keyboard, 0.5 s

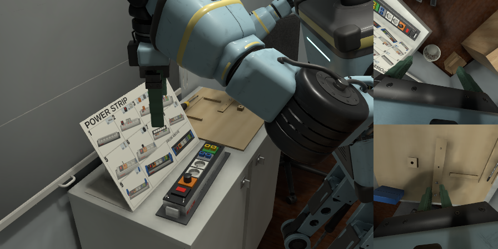R 183 678 1450, 1 100 -1, -98 1 18, 20. L -56 294 574, 0 100 0, 1 0 -100, 110. Base. Camera 753, -1 51 86, 100 2 0

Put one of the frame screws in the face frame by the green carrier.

R> f5 w1
